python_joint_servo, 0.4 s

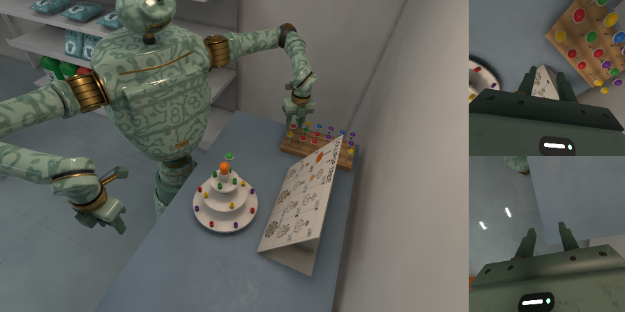R joints 129 61 -123 109 137 -100 130, 428 -328 282, -1 2 -100, 84 54 0, 45. L joints 107 85 -108 120 119 -101 39, 360 406 199, 2 -1 -100, 47 88 0, 41. Torso joints 400. Base. Camera 856 -257 892, -54 39 -74, 58 81 1
right.servo_j([2.254, 1.068, -2.141, 1.901, 2.383, -1.749, 2.269])
right.gripper.move(0.045)
left.servo_j([1.876, 1.476, -1.891, 2.095, 2.083, -1.757, 0.673])
left.gripper.move(0.041)
torso.move(0.400)
base.move(0.000, 0.000, 0.000)

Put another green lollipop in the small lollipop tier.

right.servo_j([2.253, 1.067, -2.141, 1.900, 2.383, -1.749, 2.270])
left.servo_j([1.793, 1.619, -1.891, 1.912, 2.009, -1.669, 0.485])
